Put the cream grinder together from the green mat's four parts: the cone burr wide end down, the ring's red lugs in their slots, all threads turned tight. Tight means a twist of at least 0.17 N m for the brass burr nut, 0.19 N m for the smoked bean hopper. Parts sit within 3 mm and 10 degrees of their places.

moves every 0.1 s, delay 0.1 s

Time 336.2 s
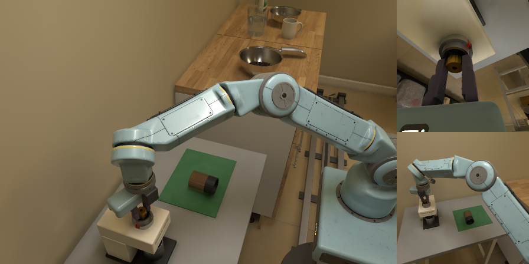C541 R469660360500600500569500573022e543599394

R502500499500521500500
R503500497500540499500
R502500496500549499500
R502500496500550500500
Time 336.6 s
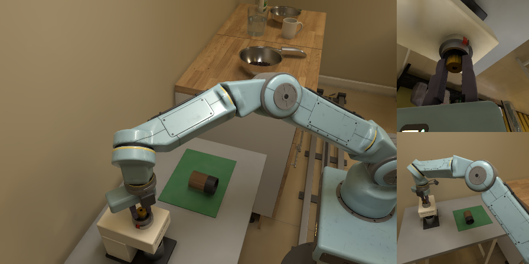C541 R469660359500600500591500540022e543598393

R501500496500551500500
R500500496500551499500
R499500496500551499500
R498500496500552499500
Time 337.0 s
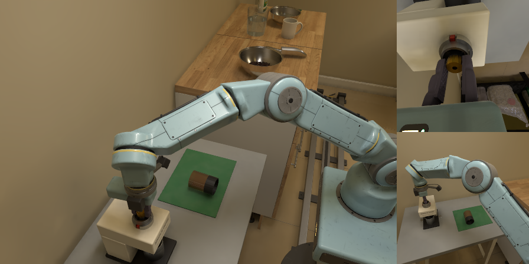C541 R470660357499600500594500466022e544596389

R497500496500553499500e498503491
R496500497500553499500
R495500498500553499500
R495500499500554499500
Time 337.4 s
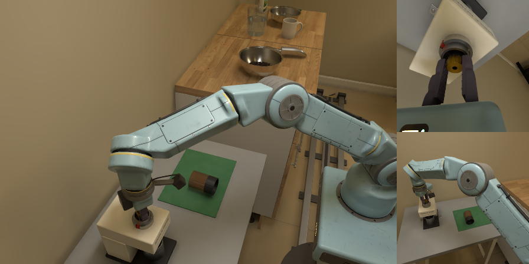C541 R468660356499600500542500409022e544596384

R495500500500554499500
R495500501500555499500
R495500502500555499500
R495500503500556499500
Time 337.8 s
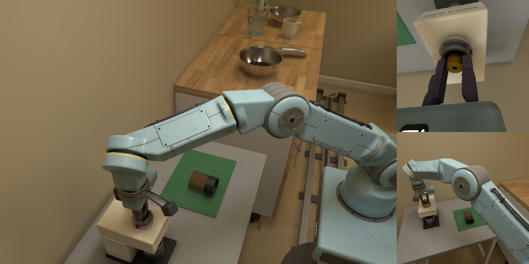C541 R466660356500600500452500412022e544599378

R496500505500555499500
R497500505500555500500
R498500506500554500500
R499500506500553499500e500501499
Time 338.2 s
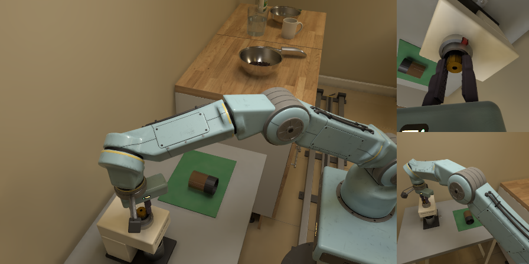C541 R464660357500600500406500466022e544600376

R500500506500553499500e502500499
R501500506500554499500
R503500506500552499500
R503501505500552499500
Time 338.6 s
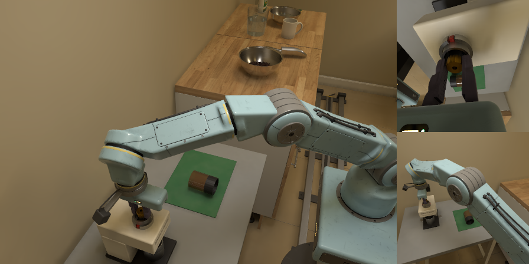C541 R465660359500600500410500544022e544600374

R504501504500553499500
R505501504500553499500
R504500503500541499500
R503500501500519499500
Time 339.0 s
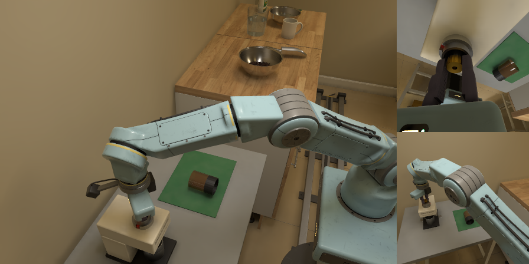C541 R466660361500600500467500594022e546598371

hold
R501500501
R501500501500500499500
hold
R501500501500500499511
hold
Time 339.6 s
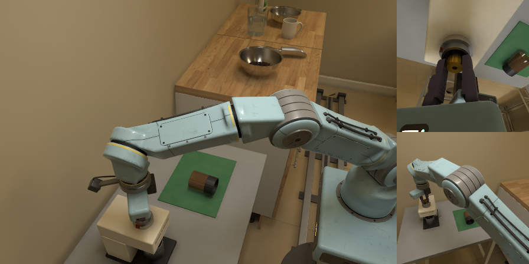C541 R466660361500600500476500597022e547597370

hold
R500501499
R498500500500488500500
R496499501500468501500
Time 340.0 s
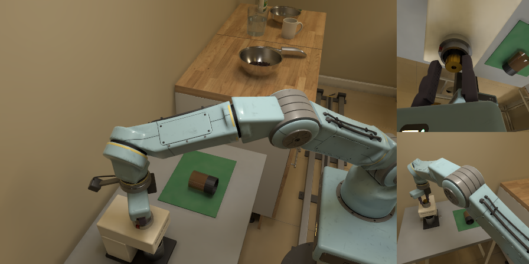C541 R466660361500600500476500597033e547597370

R494498501499454500500
R494498497500449500500
R495500495500448500500
R498500493500447500500
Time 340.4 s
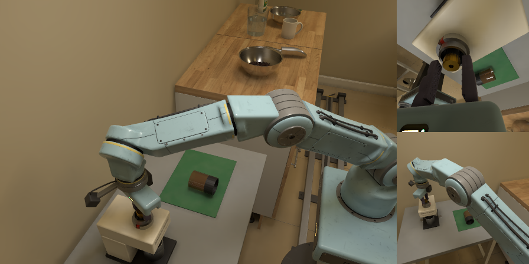C541 R464660360500600500419500559033e544600374

R498500494500447500500
R499500493500447501500
R500500493500447501500
R502500494500447500500
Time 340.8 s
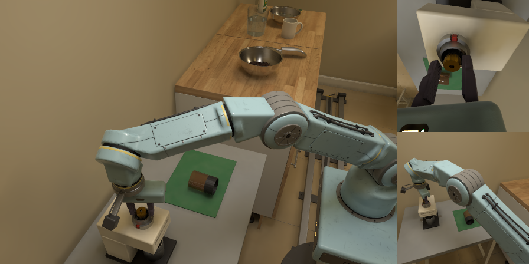C541 R463660358500600500400500492033e543601375

R503500494500446500500
R505500494500444500500
R506499496500444500500e502495510
R507500497500445500500
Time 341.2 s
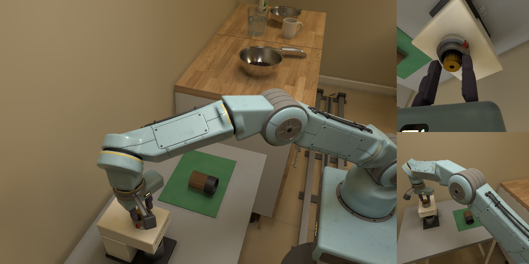C541 R465660355500600500438500422033e543601377

R507500499500445501500
R507500499500445501500
R507500501500444500500
R507500503500444500500
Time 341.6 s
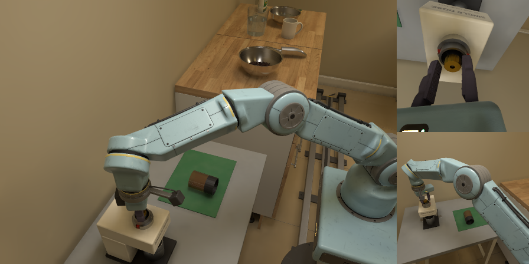C541 R468659354500600500516500401033e544598381

R506500504500446500500
R505500505500447501500
R503500506500448501500
R502499507500450500500
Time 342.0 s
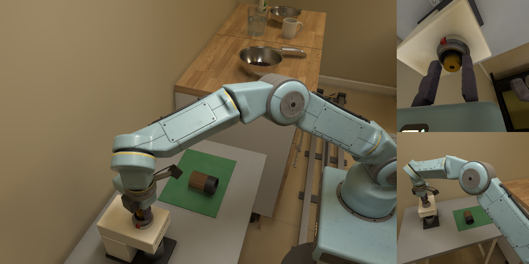C541 R470660356500600500583500445033e545595386

R501500507500450500500
R500501506500450500500e497503514
R498500506500450500500e496506514
R496501505499451500500e495509511
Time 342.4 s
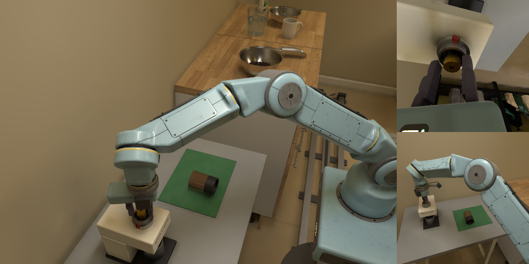C541 R471660359500600500598500518033e544596392

R495502503499454500467e495510508
R497502502500472500500
R499501500500491500500
hold
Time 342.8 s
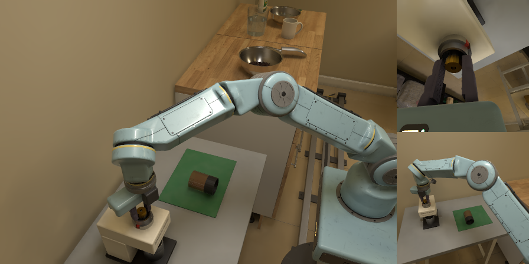C541 R469660360500600500570500572022e542599395

R501500501500500500500
hold
R502500500500504500500
R502501499500522500500e504494492
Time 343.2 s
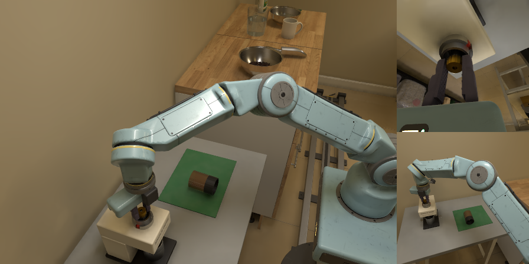C541 R469660360500600500569500572022e542599395

R503501497500541500500
R503501496500550499500
R502500495500551499500
R501500495500552499500
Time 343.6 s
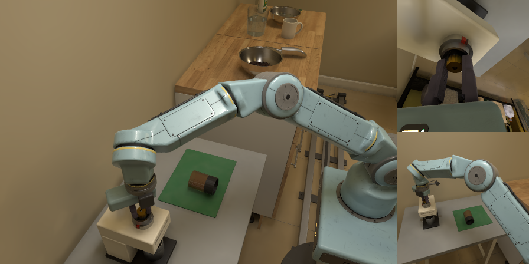C541 R470660359500600500595501531022e544597391

R500501495500552499500
R498501495500553499500
R497501496500553499500
R496501496500553499500
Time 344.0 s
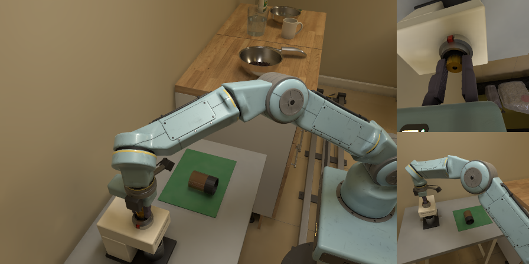C541 R470660357499600500589501454022e545596386

R496501497500553499500
R495501498500553499500
R495501499500554499500
R494501500500555499500
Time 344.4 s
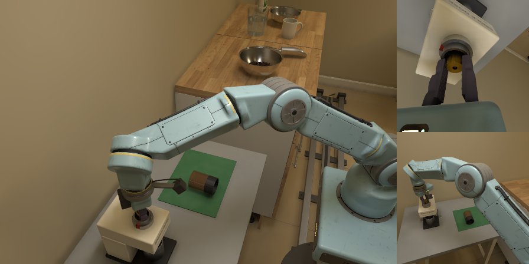C541 R468660355499600500519500402022e545597380

R494501501500555499500e496508494
R495501503500555499500
R495501504499556499500
R496501505499556499500
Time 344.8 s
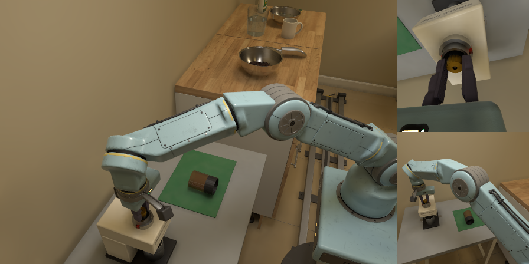C541 R466660356500600501449500414022e544599378

R497501505500555499500
R498501506500554499500
R499501506500553499500
R501501506500552499500
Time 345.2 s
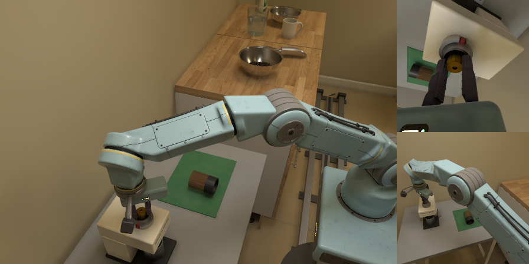C541 R464660357500600500402500480022e544600375

R502501506500553499500
R503501506500553499500
R504501505500554499500
R505501504500553499500
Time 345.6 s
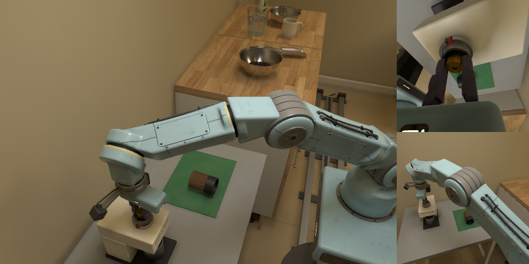C541 R465660360499600500417500556022e545599372

R505501504500551499500
R504501502500537499500
R503501501500516499500
hold
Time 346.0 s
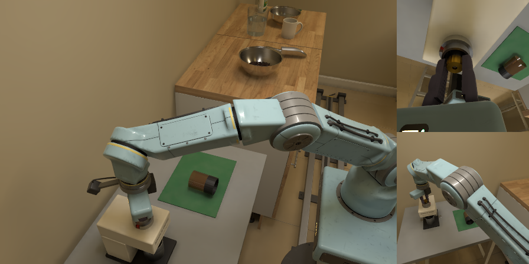C541 R466660361499600500473500596022e547598368

R501501501
R501501501500499499511
hold
hold
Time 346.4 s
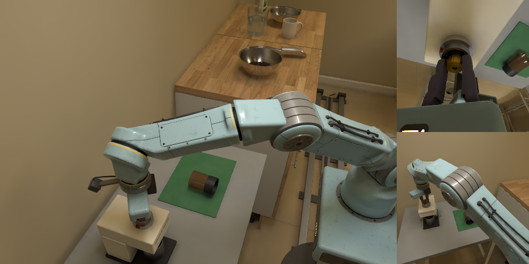C541 R466660361499600500476500597024e547598368

hold
hold
R498499500500484500500
R495498501500463500500
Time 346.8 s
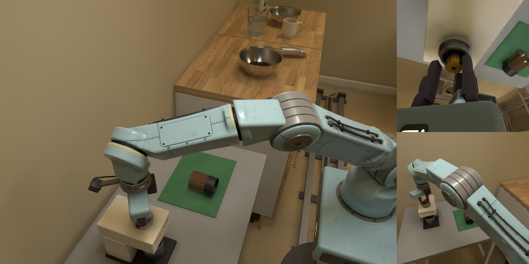C541 R466660361500600500467500594033e547598368

R494498500500451500500
R494499497500447500500
R496500495500447500500
R497500494500447500500
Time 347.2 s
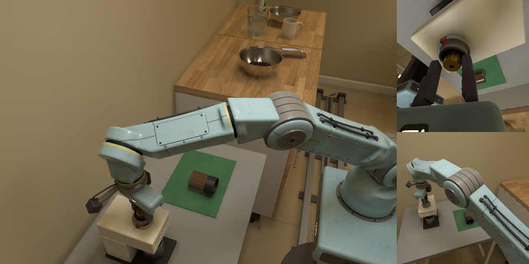C541 R464660360500600500415500553033e545600372

R498500493500447500500
R500500493500448500500
R501500493500447500500
R503500493500447500500
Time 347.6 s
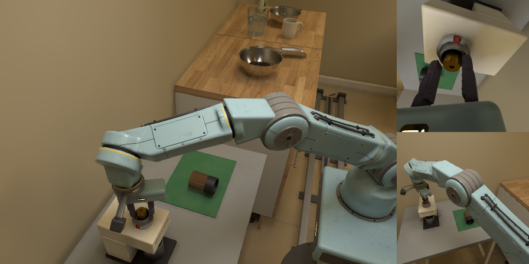C541 R464660357500600500406500467033e543602374

R504500494500446500500
R505499495500445500500
R506500496499445500500e501494511
R507501497499444500500e502493512
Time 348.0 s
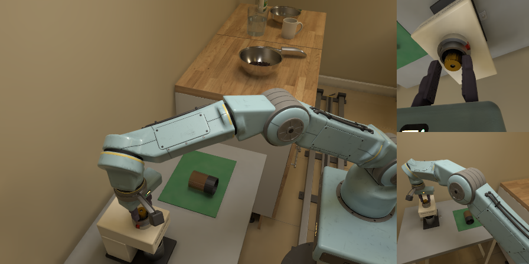C541 R466660355500600500460500408033e544600377

R506500500500444501500e503492511
R507499500500444501500e503492511
R507499501500445501500
R506500503500446500500
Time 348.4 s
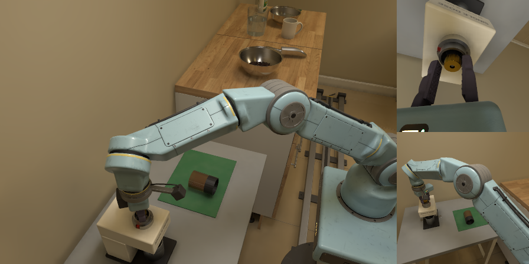C541 R468660355500600500533500405033e544597381

R506500504500447500500
R504500506500447500500
R503500507500446501500
R502500506500447501500
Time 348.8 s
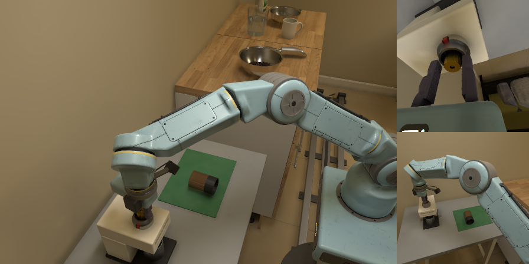C541 R470660357500600500591500458033e545595386

R501500506500449500500
R500500507500450500500
R497501506499450500500
R495501504499451500500e494510512
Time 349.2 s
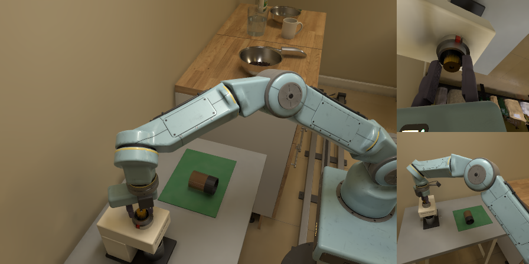C541 R471660359500600500594500534033e545595391

R495502502500461500467e494511510
R497502502500479500500
hold
hold
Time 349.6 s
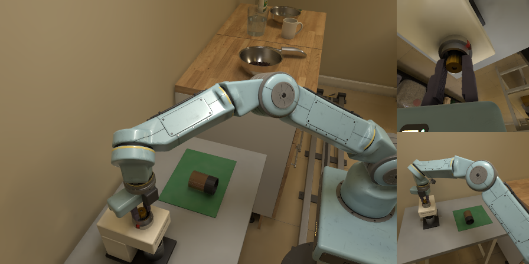C541 R469660360500600500569500572022e543599394

R501500501
hold
R502500500500510500500
R502500498500529500500
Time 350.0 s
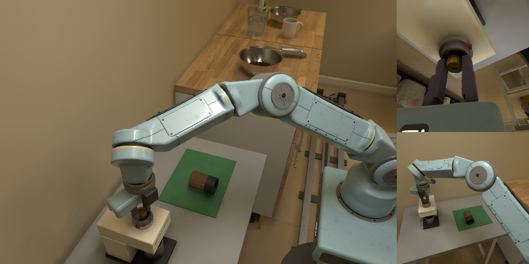C541 R469660360500600500570500571022e542599394

R503500497500544500500
R502500496500550500500
R501500496500550500500
R500500495500551499500
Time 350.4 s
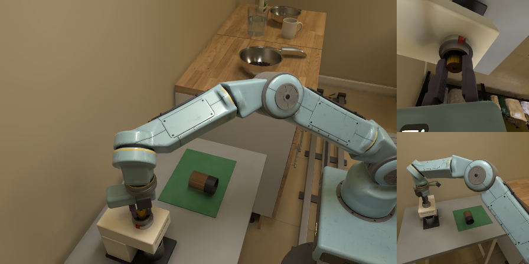C541 R470660359500600500599500515022e544597392

R499500495500550499500
R498500496500551499500
R497500496500552499500
R496500497500553499500
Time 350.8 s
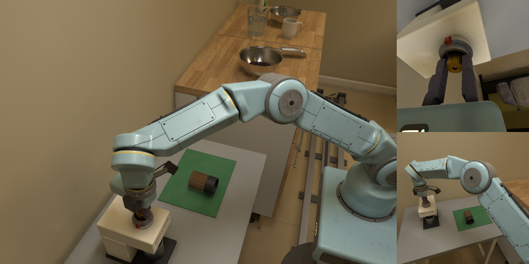C541 R469660356499600500575500434022e545596386

R496500497500552499500e498505491
R495500498500553499500
R495500499500554499500
R494500501500555499500
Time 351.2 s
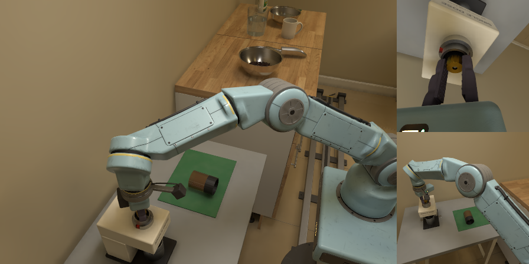C541 R468660355499600500515500401022e544597383

R495500502500555499500
R495500503500556499500
R496500504500555499500
R497500505500554499500
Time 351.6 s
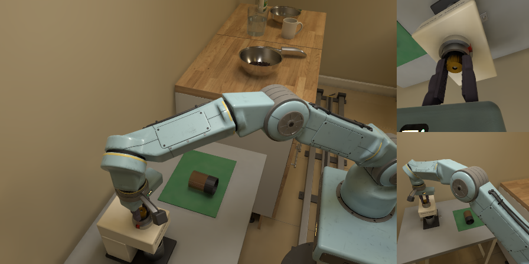C541 R465660356500600500437500423022e544599378

R498500506500553499500
R499500506500553499500
R500500506500553499500
R502500506500553499500e502498498
